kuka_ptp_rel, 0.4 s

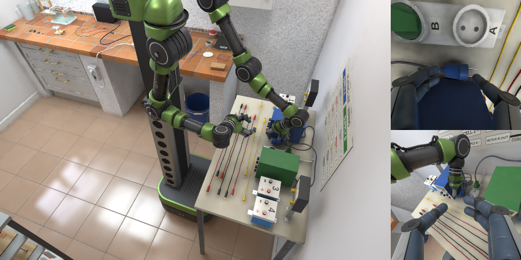R joints 13 -25 123 78 -102 43, 382 -79 272, 55 62 -55, 57 -77 -30, 29, tips 0 -24 146, 12 22 146, -12 22 146. L joints -18 31 40 7 -110 22, 523 79 45, 1 12 -99, -100 -1 -1, 61, tips 0 40 145, 12 -38 147, -12 -39 147. Torso joints 836. Base. Camera 480 -906 1180, -28 59 -76, 92 38 -4

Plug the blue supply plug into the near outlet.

R: GRIP(29.8)
L: PTP_REL {A1 0.05, A2 2.20, A3 -5.70, A4 0.03, A5 3.09, A6 -0.41}
L: GRIP(61.5)
